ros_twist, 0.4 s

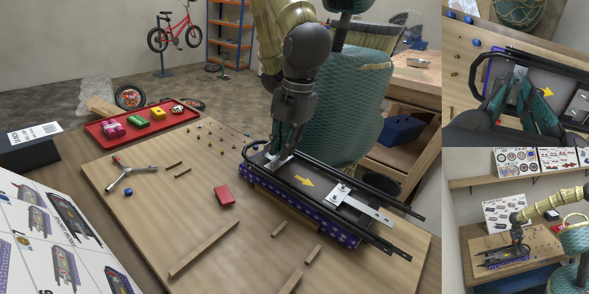R 553 176 103, 0 0 -100, -8 100 0, 17. Camera 978 428 415, -55 -62 -56, -77 64 5

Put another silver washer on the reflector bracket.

twist: {linear: {x: -0.024, y: 0.004, z: -0.022}, angular: {x: 0.00, y: 0.00, z: 0.00}}
gripper: {position: 0.016}
